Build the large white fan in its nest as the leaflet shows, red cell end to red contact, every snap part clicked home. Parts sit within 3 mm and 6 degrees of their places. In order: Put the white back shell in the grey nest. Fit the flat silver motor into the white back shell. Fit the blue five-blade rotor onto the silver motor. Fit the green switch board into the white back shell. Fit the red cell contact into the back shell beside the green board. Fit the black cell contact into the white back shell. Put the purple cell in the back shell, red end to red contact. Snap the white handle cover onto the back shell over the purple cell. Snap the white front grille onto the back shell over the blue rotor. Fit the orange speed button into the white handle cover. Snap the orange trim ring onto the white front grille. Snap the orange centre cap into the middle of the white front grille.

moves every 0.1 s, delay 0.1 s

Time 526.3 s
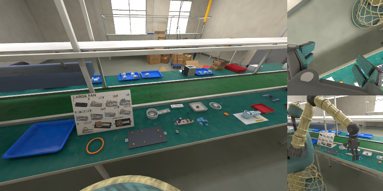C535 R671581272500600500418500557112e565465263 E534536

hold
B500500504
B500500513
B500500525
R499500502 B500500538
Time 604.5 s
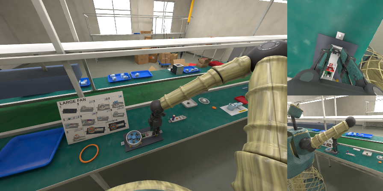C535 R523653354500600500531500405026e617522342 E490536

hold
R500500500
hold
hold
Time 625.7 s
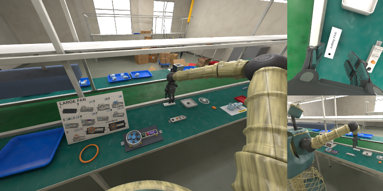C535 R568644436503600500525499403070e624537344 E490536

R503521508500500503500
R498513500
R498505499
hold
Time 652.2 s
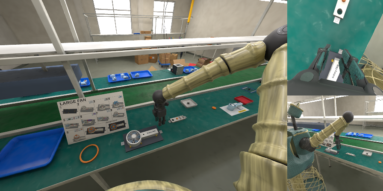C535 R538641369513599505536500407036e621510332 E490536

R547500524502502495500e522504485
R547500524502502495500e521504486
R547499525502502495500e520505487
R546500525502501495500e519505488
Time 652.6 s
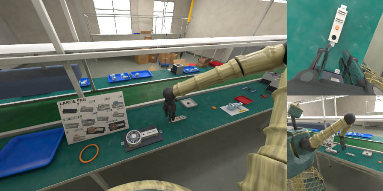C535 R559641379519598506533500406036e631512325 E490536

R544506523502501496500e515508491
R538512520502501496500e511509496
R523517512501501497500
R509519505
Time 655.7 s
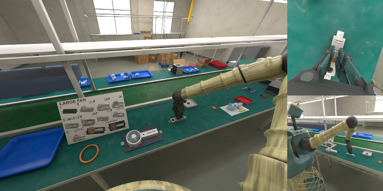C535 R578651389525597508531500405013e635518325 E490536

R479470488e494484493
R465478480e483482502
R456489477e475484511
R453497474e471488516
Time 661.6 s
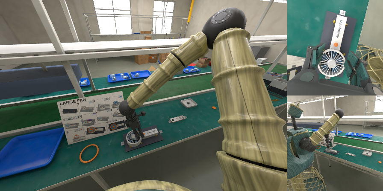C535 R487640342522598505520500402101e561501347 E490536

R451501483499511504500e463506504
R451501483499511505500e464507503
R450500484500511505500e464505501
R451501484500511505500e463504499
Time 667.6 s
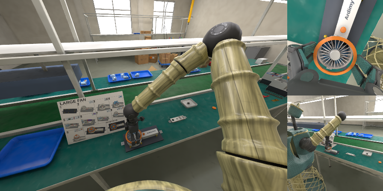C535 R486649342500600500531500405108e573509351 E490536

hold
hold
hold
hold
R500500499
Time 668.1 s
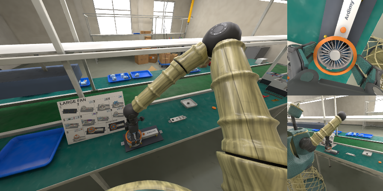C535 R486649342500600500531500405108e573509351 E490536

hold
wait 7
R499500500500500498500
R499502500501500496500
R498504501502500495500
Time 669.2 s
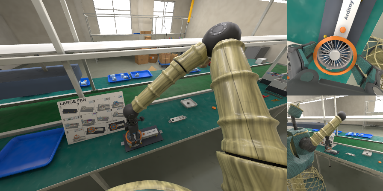C535 R486650342503600501531500405108e570509351 E490536

R498505500
R500505500
R502504501
R502502501499500501500
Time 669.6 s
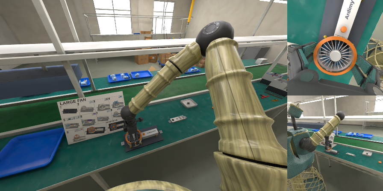C535 R486652342505600502531500405108e566509351 E490536

R500502500499500502500
R500503500499500503500
R500503500499500503500
R499502500499500503500
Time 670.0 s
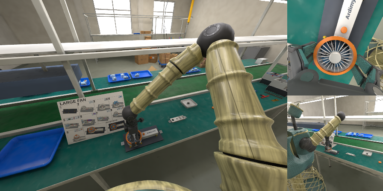C535 R486653342502600500531500405108e569511352 E490536

R499501499
Re503503501
hold
hold
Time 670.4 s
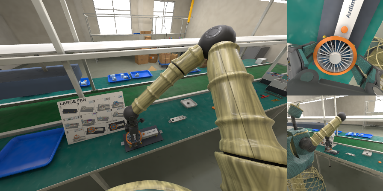C535 R486653342500600500531500405108e571512353 E490536

R500500500500500500510
hold
hold
hold
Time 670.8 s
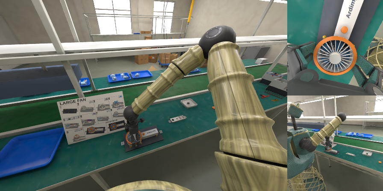C535 R486653342500600500531500405112e571512353 E490536

R499496500
R499487500
R500482499
R501488499
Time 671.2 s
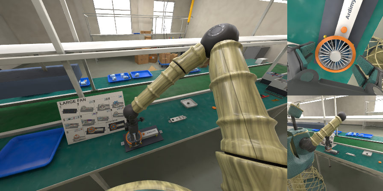C535 R486649342500600500531500405112e573509351 E490536

hold
R500500501
R500500500500500500474
hold
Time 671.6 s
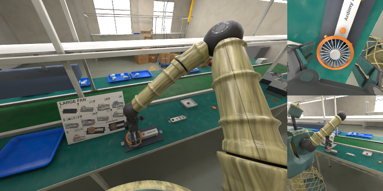C535 R486648342500600500531500405110e573508350 E490536

hold
hold
hold
R499502500
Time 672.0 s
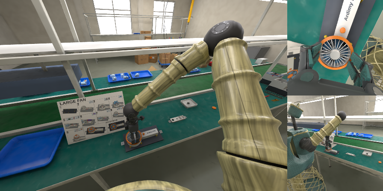C535 R486648342500600500531500405086e573508350 E490536

R499504500
R500504500
R500504500
R500504500e500505503
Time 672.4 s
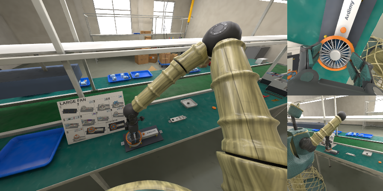C535 R486649342500600500531500405086e572509351 E490536

R500506500
R500508500
R500509500
R500511500
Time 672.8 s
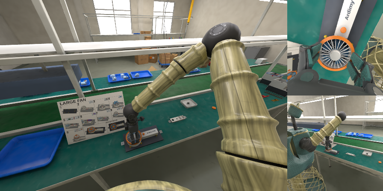C535 R486650343500600500531500405088e572510352 E490536

R500513500
R500514500
R500515500
hold
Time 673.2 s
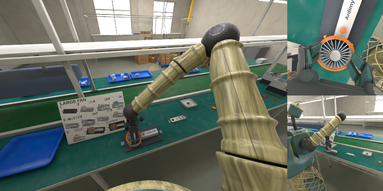C535 R486650343500600500531500405089e572510352 E490536

hold
R500506500500500500510
R500498500
R500497500
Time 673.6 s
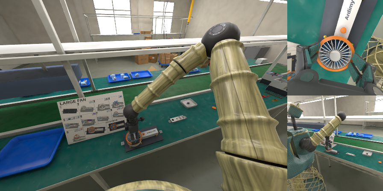C535 R486650342500600500531500405100e572509351 E490536

R500495499
hold
R499500500500500500491
Re502503502
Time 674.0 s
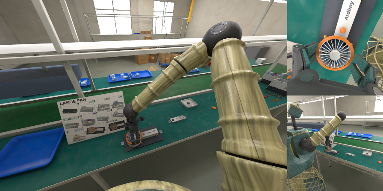C535 R486649342500600500531500405100e572509350 E490536

hold
hold
R500500500
hold
R500498500
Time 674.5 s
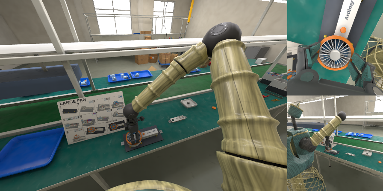C535 R486649342500600500531500405091e573510351 E490536

R502489501
R506480502500500500465
R521480508e532493489
R536485515e547498487
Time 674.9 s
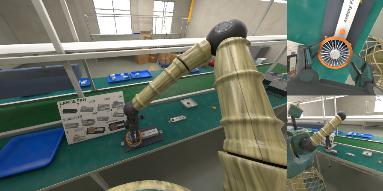C535 R488643343500600500531500405082e581506348 E490536

R545493520e553503486
R547497521e552507485
R548499521e551508483
R549500521e549509481
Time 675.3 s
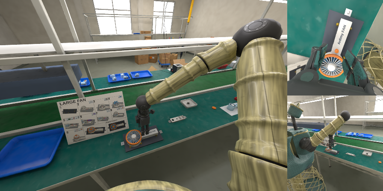C535 R508641352499600500531500405056e604509341 E490536

R549500520e547510480
R549500521e545511479
R549500522e544512477
R549500521e541513476
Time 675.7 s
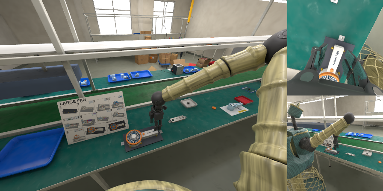C535 R529641360499600499531500405056e626514331 E490536

R549499521e539514475
R549499521e537515475
R549499522e534515475
R549500521e531516476
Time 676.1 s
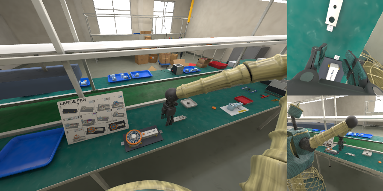C535 R551641369499600499531500405056e643521319 E490536

R549500521e529517477
R549499522e527517477
R549499522e524517478
R549499521e520515480
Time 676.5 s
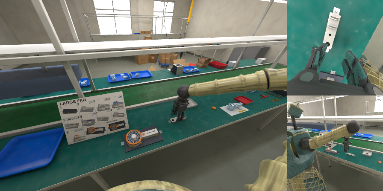C535 R572641378499600499531500405056e656530309 E490536

R549499521e519516481
R548499522501500498500e517517484
R549499521e515516485
R549499521e512513487
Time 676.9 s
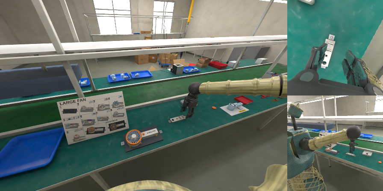C535 R594641387499600500531500405056e664537301 E490536

R549499522e510513489
R549499521e508512492
R549498521e507510493
R549498522e505509496
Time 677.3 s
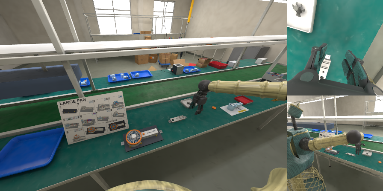C535 R615641396499600500531500405056e668543296 E490536

R549499522
R549499522
R549498521
R549498521e498504506
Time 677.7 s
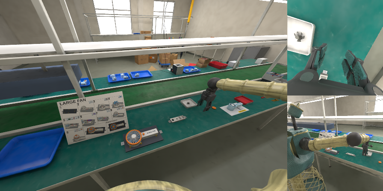C535 R637641405499600500531500405056e669545297 E490536

R548498521e497504508
R548499521e495502511
R548498522e493502515
R547500521
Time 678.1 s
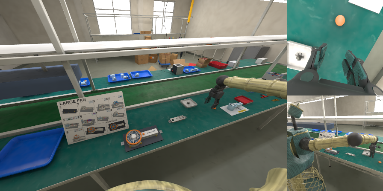C535 R658641414499600500531500405056e667547301 E490536

R542508519
R534516516
R519520510
R505519504501500499500
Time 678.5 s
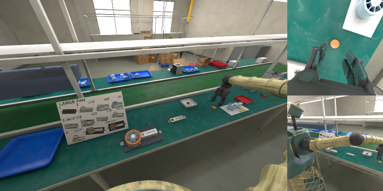C535 R674647421499600499531500405056e661550309 E490536

R497510500
R495502499
R494498499
hold
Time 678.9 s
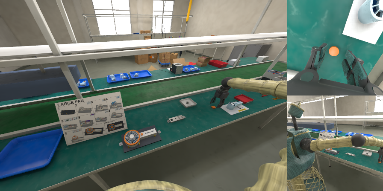C535 R672652422500600500531500405056e657550308 E490536

hold
hold
hold
hold
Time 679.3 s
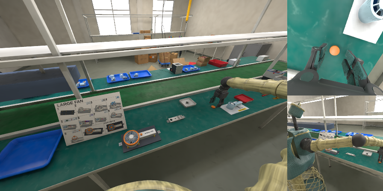C535 R670651421500600500531500405056e656549308 E490536

hold
hold
R500502498
R500502498
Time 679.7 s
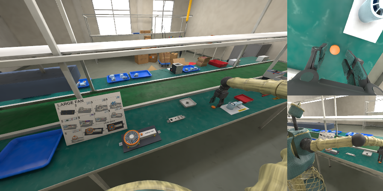C535 R671651422500600500531500405056e657549308 E490536

hold
hold
R500509500500500500494
R501517501
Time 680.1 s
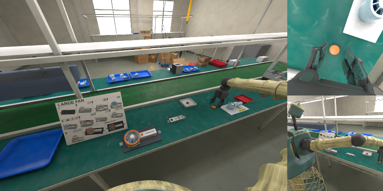C535 R672652422500600500531500405056e658550309 E490536

R501519501
R500516500
R500511499
R500505499e500510504
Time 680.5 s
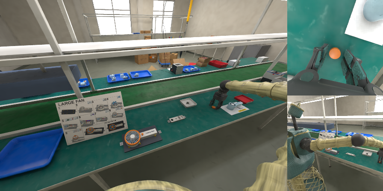C535 R674659422500600500531500405050e658552312 E490536

Re501510503
hold
R499499499500500500500
R498499499500500500475
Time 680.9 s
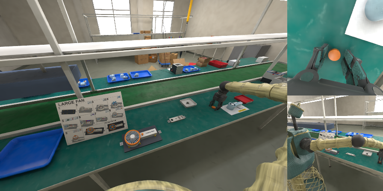C535 R674660422500600500531500405050e658553311 E490536

hold
hold
hold
hold
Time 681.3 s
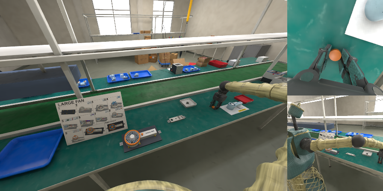C535 R673660422500600500531500405033e658553311 E490536

R498499499500500500492
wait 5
R498499499
hold
hold
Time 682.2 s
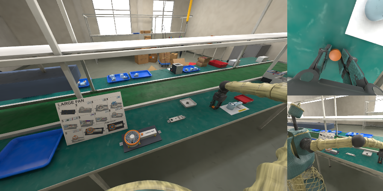C535 R672659422500600500531500405033e658553311 E490536

hold
R499489499
R499476499
R497463498
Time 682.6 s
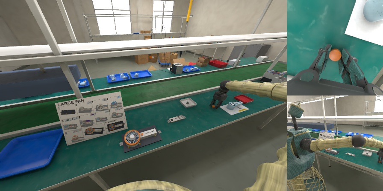C535 R672654422500600500531500405033e658551309 E490536

R493456496
R479462490e506493487
R463473484e509498484
R454487480e509502485
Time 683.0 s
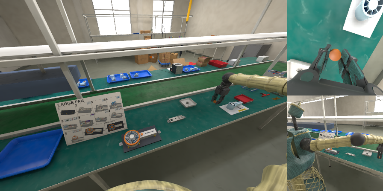C535 R663639419500600501531501405033e660546302 E490536

R451496479
R450501478
R450502478
R451502478e505505493
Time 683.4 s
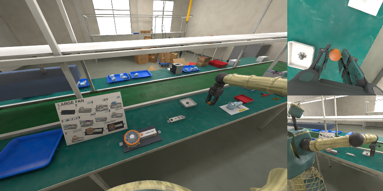C535 R640638409501600501531500405033e664544296 E490536

R452502479e504505495
R452503479e502502497
R453503480e501501499
R454503480e499499501
